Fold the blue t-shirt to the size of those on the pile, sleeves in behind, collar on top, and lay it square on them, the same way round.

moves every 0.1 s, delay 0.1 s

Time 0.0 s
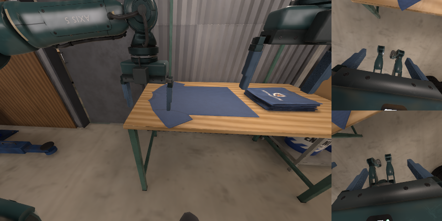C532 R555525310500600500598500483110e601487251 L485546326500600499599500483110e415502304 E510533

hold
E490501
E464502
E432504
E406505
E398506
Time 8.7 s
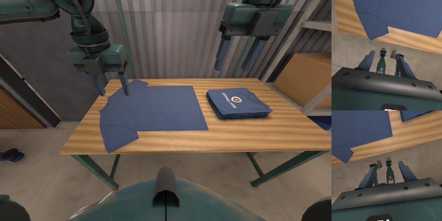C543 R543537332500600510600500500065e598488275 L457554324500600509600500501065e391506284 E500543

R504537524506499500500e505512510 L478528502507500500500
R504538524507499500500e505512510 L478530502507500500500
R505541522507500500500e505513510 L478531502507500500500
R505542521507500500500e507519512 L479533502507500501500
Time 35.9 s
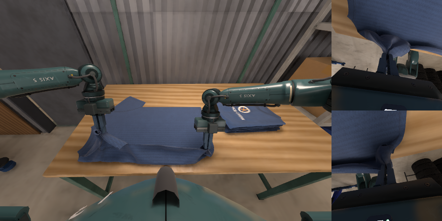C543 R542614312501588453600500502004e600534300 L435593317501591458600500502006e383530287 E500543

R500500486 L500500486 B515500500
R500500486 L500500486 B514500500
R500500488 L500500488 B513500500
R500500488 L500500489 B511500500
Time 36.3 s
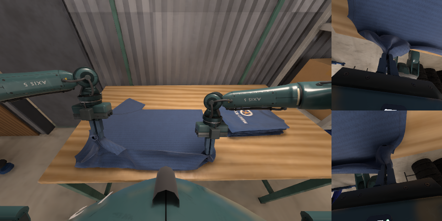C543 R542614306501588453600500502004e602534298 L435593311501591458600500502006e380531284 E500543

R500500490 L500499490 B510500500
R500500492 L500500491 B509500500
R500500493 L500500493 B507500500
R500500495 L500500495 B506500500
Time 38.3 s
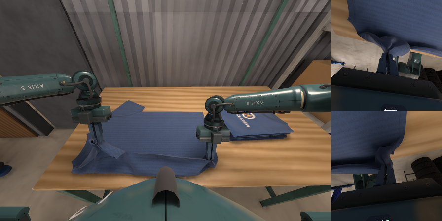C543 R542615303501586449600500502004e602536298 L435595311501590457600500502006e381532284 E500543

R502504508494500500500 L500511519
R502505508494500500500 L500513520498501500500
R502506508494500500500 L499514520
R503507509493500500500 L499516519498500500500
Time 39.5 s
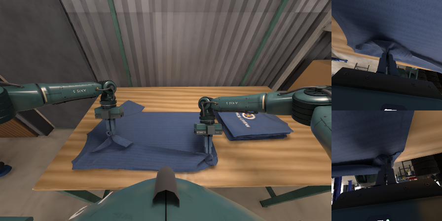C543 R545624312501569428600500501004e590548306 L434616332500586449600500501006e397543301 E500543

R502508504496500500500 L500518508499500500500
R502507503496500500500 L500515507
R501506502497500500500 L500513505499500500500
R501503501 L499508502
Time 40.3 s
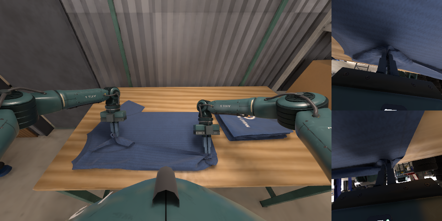C543 R546627314501564424600500501004e587552307 L434625335501585447600500502006e402548303 E500543

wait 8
R500498498 L499495496
R501496496 L499490492499500500500
R501494494 L499485487498500500500
R501494492 L499483484497500500500
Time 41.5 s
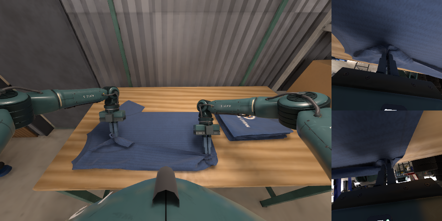C543 R546626313501565424600500501004e589551306 L433622333501584446600500502006e399546301 E500543

R501494491 L498482480497500500500
R501494491499500500500 L498484478497500500500
R502494491498500500500 L498485476497500500500
R501495491 L499488476497500500500e486491490
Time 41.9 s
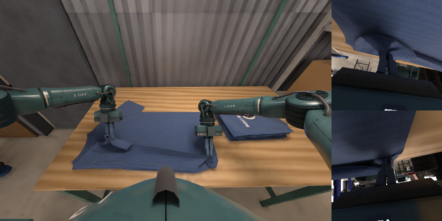C543 R547624309501564423600500501004e592549305 L433615325501582443600500502006e392543297 E500543

R501497492498500500500e503496499 L499490476497500500500
R501498493 L499492477497500500500
R501498495498500500500 L499494480497500500500
R501499496 L500496484497500500500
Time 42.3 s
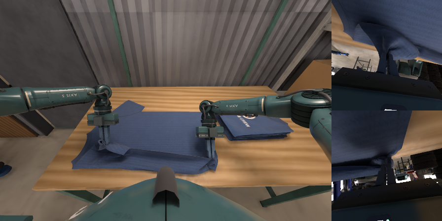C543 R547622306501562422600500501004e593548304 L432611315501580440600500502006e388540293 E500543

L500498491
R500500499
L500500500
hold
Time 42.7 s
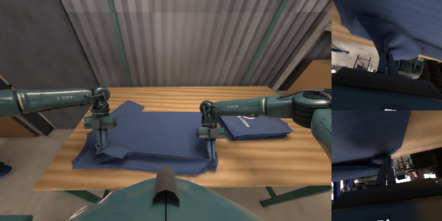C543 R547622305501561421600500501004e593548304 L432610312501579438600500502006e387540292 E500543

hold
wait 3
L500495496502500500500
L500490492504500500500
L500484487506500500500
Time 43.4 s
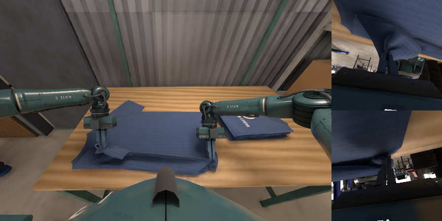C543 R547622305501561421600500501004e593548304 L432608310501580440600500502006e385539290 E500543

L501481485507500500500
L502479483508500500500
L502477482508500500500
L502477482507500500500
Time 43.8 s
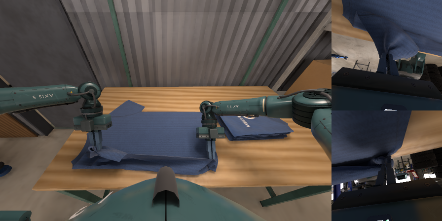C543 R547622305501561421600500501004e593548304 L433600303501586450600500502006e378535282 E500543

L503479484506500500500
L503482486505500500500e493490487
L503485489504500500500
L502491494
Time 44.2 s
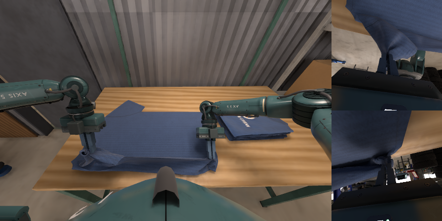C543 R547622305501561421600500501004e593548304 L434592297501590457600500502006e375531276 E500543

L500497498
L499500500500500500500
L500500500
hold
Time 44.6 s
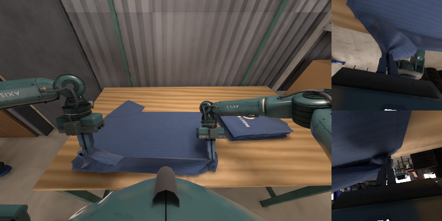C543 R547622305501561421600500501004e593548304 L434591297501591458600500502006e374531275 E500543

hold
hold
hold
hold
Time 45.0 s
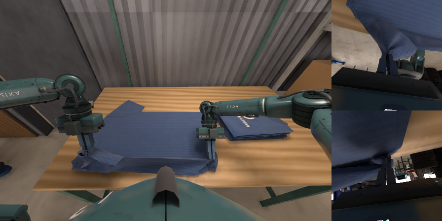C543 R547622305501561421600500501004e593548304 L434591297501591458600500502006e374531275 E500543

hold
hold
hold
L499501494502500500500
L499503487503500500500
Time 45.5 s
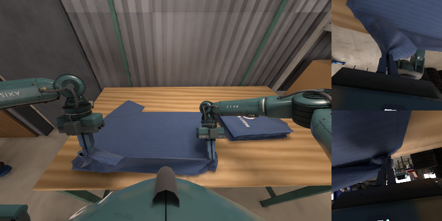C543 R547622305501561421600500501004e593548304 L434591297501591458600500502006e374531274 E500543

L499506480505500500500
L499508476506500500500
L498511474506500500500
L498513475504500500500
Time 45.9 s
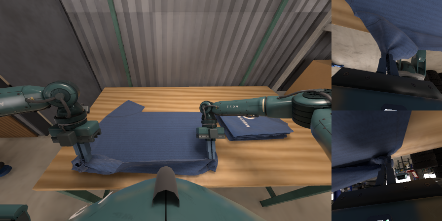C543 R547622305501561421600500501004e593548304 L434594288501594465600500502006e370534266 E500543

L499514478503500500500
L499512482502500500500
L499507489
hold
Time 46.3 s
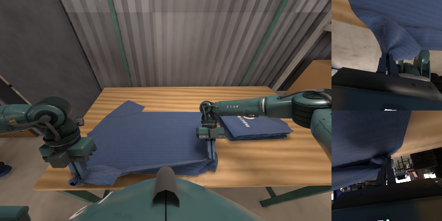C543 R547622305501561421600500501004e593548304 L433599279501595469600500502006e367537261 E500543

L500500500
hold
hold
hold
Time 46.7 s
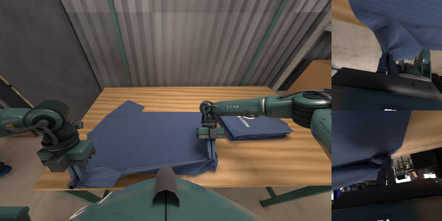C543 R547622305501561421600500501004e593548304 L433599279501595469600499502006e367537261 E500543

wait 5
L499501508499500500500
L498501516497500500500
L498502523496500500500
L497503527495501500500
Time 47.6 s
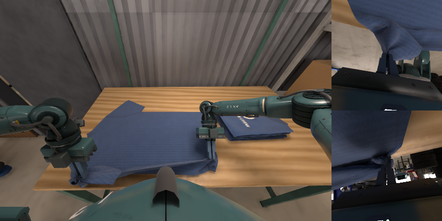C543 R547622305501561421600500501004e593548304 L433600284501594466600499502006e369536265 E500543

L497504529494501500500e512495525
L498506531493500500500e514494527
L498508531493500500500e516498528
L498511530492500500500
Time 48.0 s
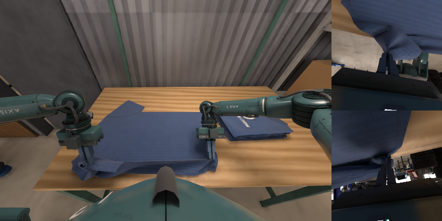C543 R547622305501561421600500501004e593548304 L432602296501590457600500502006e374535276 E500543

L499513526492500500500
L499514523493500500500
L499513519495500500500
L499511514496500500500
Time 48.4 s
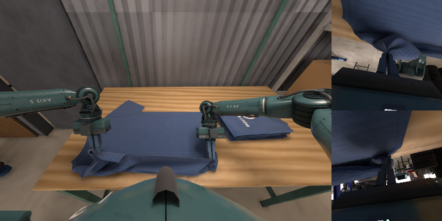C543 R547622305501561421600500501004e593548304 L431607306501585448600500501006e381537285 E500543

L500507507
hold
hold
hold
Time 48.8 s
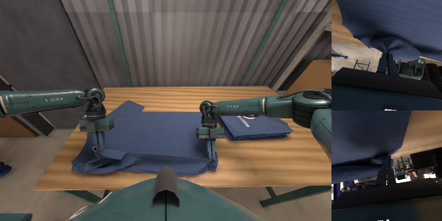C543 R547622305501561421600500501004e593548304 L431610309501584445600500502006e382538287 E500543

hold
hold
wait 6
R501501502 L500503505498500500500
R501502503 L501506509497500500500
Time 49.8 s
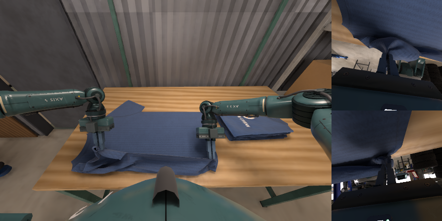C543 R547622306501561421600500501004e593548304 L431610310501583445600500502006e383539288 E500543

R501503505 L502510513496500500500
R501504506 L501512514495500500500
R501505506 L501514516494500500500
R501506506 L502515517494500500500
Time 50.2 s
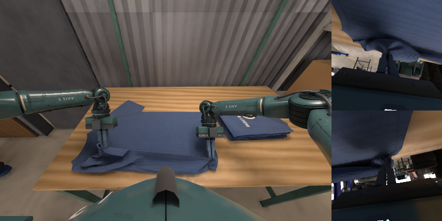C543 R548624308501561421600500501004e591549305 L432615316501579439600500502006e389542294 E500543

R501506506 L503517518494500500500
R501507506 L502517518494500500500
R501507505 L502517516495500500500
R501506505 L502516514496500500500
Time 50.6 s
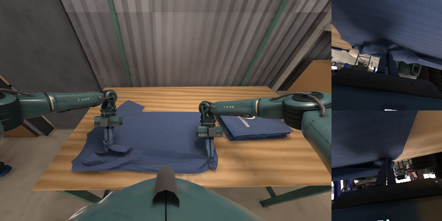C543 R548626310501561421600500501004e589551306 L433621323502574432600500502006e398548301 E500543

R501505503 L502515512496501500500
R501505503 L502512509497501500500
L501506505
hold
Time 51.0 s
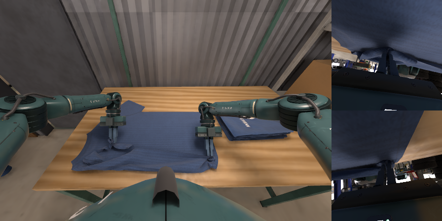C543 R548628311501561421600500501004e588553306 L433626327501570429600500501006e405553304 E500543

hold
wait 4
L500501500
hold
hold
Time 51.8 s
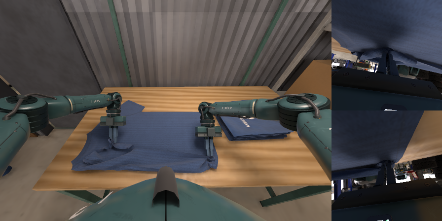C543 R548628311501561421600500501004e588553306 L433626327501571429600500501006e405553304 E500543

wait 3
L501500503
L501499506501500500500
L502499509502500500500
L502499511
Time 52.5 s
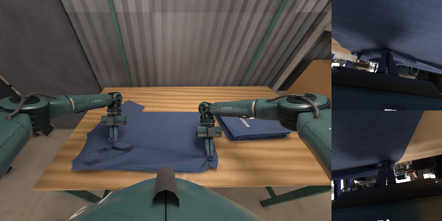C543 R548628311501561421600500501004e588553306 L434626329501572430600500501006e407553305 E500543

L502500512502500500500
L502500512502500500500
L502499510502500501500
L502499508502500501500
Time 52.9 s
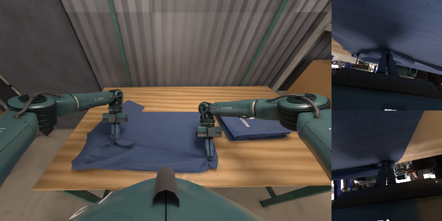C543 R548628311501561421600500501004e588553306 L435626334501573432600500501006e411554307 E500543

hold
L500500502
hold
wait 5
R501501503 L500503501
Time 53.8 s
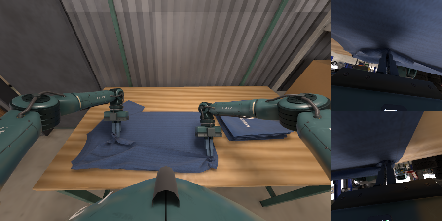C543 R548628311501561421600500501004e588553306 L435626335501574433600500501006e412554307 E500543

R501501507 L500505502
R501502509 L500506502
R500502508 L500506502
hold
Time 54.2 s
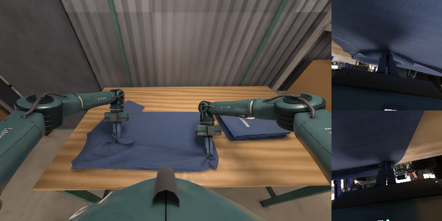C543 R549629314501561421600500501004e586554307 L435628336501574433600500501006e413555307 E500543

hold
hold
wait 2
R501500501500500500540 L500500501500500500540
R501500501500500500540 L500500501500500500540
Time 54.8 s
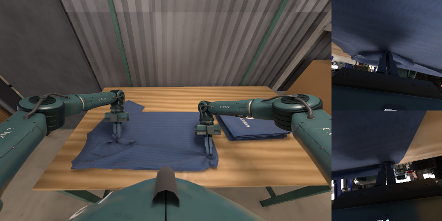C543 R548629315501561421600500501004e586554307 L435628336501574433600500501009e414556308 E500543

R500500500500500500540 L500500500500500500540
R499500500500500500537 L500500499500500500532
hold
R500500500
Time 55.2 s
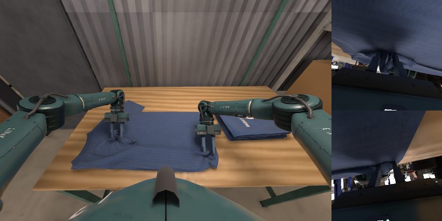C543 R548629315501561421600500501040e586554307 L435628336501574433600500501045e414556308 E500543

hold
hold
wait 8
R500498507502500500509 L500499504503500500510
R500496515505500500500 L500498509507500500500
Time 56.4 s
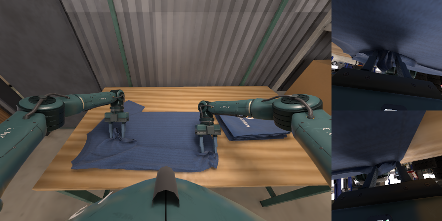C543 R549629316501562422600500501053e585554307 L435628336501575434600500501050e413555307 E500543

R499493522507499500500 L500496513510500500500e493486500
R499492524508500500500 L500495515512500500500
R500490525509502499500 L500494517514500500500
R501489525511504498500 L499493518515500500500
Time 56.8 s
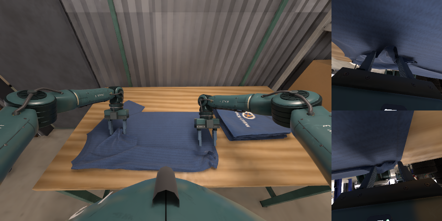C543 R548625325501570429600499500059e584551308 L435626342500585447600500501060e409550307 E500543

R502488525513507497500e505480500 L499490520515500500500
R502487525514509496500e507479499 L499489521515500500500
R503486525515510495500 L499487522516500500500
R502486524515510495500 L499486522516500500500
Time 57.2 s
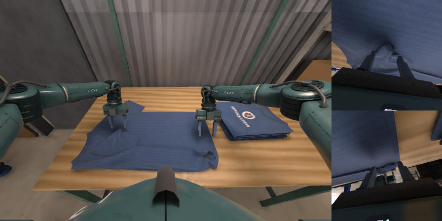C543 R549620336498583444599495488059e586543308 L434622351500594467600500501060e404544305 E500543

R503485523515510495500 L499485522515500500500
R502485521515510495500 L499485522515500500500
R502486518514509495500 L498485521515500500500
R502487515513508496500 L498484520514500500500
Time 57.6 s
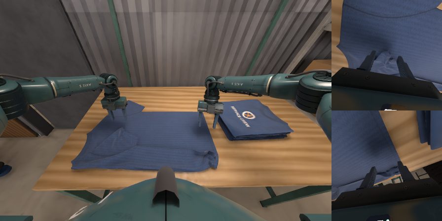C543 R550614345498593463596492473059e590535306 L434616360500599489600500501060e400539302 E500543

R502488512512508496500 L498485518512500500500
R502489510511507496500 L499486516511500500500
R501490508509506497500 L499488513510500500500
R501492505507505498500 L499489511508500500500
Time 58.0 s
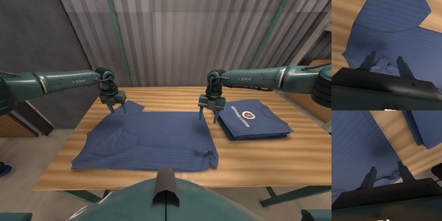C543 R551609349500598479592492462059e594530304 L433610366500600505600500501060e397536300 E500543

R500495503504503499500 L499494506
hold
hold
L500500500
R500501499500500500481
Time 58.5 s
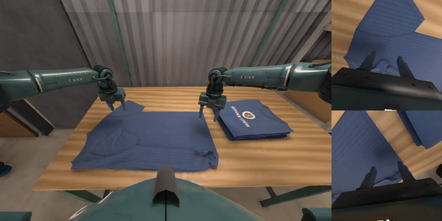C543 R551608350500598482591493460059e594529303 L433608368500600508600500501060e397535300 E500543

R500502496501503500500
R501502494501506499500
R501502492501508499500
R500503490501509499500
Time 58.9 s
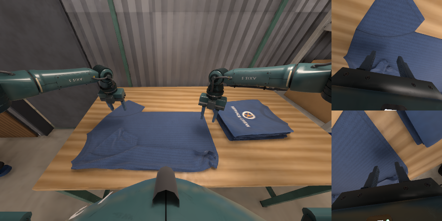C543 R551608348500599483589492455040e596528302 L433608368500600508600500501060e397535300 E500543

R500505489502511499500
R500505488502513499500e508495494
R500505486502514499500
R500504486502514499500
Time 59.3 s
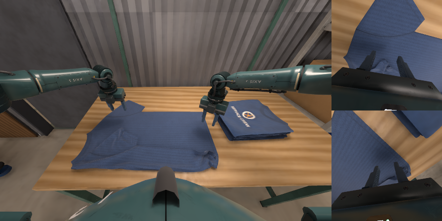C543 R551611344499599486580493440040e600527299 L433608368500600508600500501060e397535300 E500543

R500505485502515499500
R500506484502516499500
R501506483502517498500
R501506483502517498500
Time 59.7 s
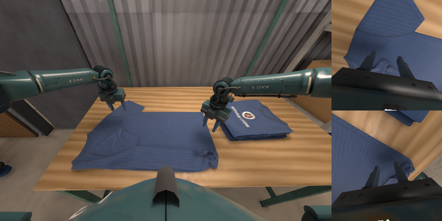C543 R551613337498599490565494424040e604526296 L433609368500600508600500501060e397535300 E500543

R500506483502517499500e512506491
R500506483502517499500
R500506483502517499500
R500505484502516498500
